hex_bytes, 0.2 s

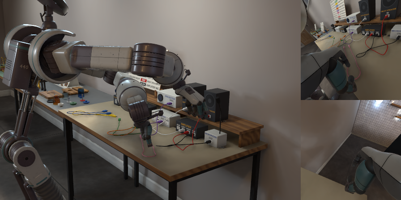R 227 534 1672, 21 97 15, 58 0 -81, 20, tips 24 30 133, 25 86 135, 9 54 93. L -4 696 1754, 20 98 3, 15 0 -99, 21, tips 24 -30 133, 25 -87 135, 8 -55 93. Base. Camera 1571, 0 26 97, 100 0 0

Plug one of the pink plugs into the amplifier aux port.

800800800800800800D4B8008008008008008008008008008197BE7EE81081D79DDC48007CC801800831801800800800800800800
